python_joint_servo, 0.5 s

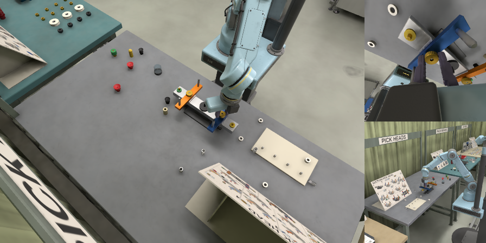R joints -30 30 -4 101 -13 58 -44, 509 228 92, 0 -1 -100, 81 -59 0, 24. Torso joints 481. Base. Camera 950 381 775, -40 -31 -86, -63 77 1
arm.servo_j([-0.528, 0.518, -0.075, 1.763, -0.230, 1.010, -0.770])
arm.gripper.move(0.024)
torso.move(0.481)
base.move(0.000, 0.000, 0.000)

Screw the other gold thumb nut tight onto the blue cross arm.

arm.servo_j([-0.716, 0.581, -0.345, 1.692, -0.063, 1.071, 0.144])
arm.gripper.move(0.000)
